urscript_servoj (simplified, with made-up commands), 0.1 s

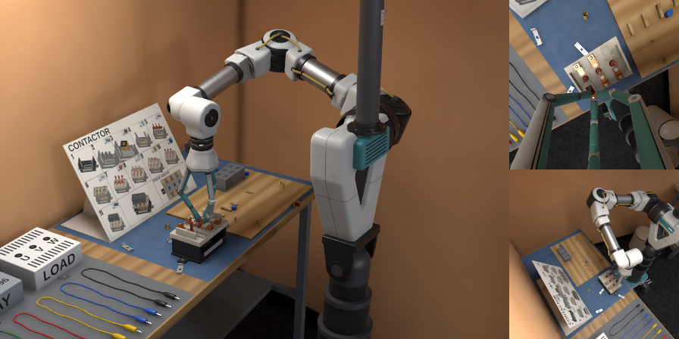R joints 110 13 -107 102 -76 75 49, 404 83 946, 0 0 -100, -82 -58 0, 10, tips 0 -11 199, 9 5 200, -11 7 199. Torso joints 336. Base. Camera -694 1411 1886, 52 -74 -42, -81 -58 2
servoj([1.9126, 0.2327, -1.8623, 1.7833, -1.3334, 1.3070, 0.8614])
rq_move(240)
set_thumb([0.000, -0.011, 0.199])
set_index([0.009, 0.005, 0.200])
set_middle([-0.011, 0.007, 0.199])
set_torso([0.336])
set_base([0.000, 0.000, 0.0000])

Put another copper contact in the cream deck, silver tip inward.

servoj([1.8728, 0.2175, -1.8900, 1.7826, -1.3814, 1.2677, 0.8857])
rq_move(255)
set_thumb([0.000, -0.007, 0.198])
set_index([0.005, 0.003, 0.198])
set_middle([-0.005, 0.002, 0.197])
set_base([0.000, 0.000, -0.0001])
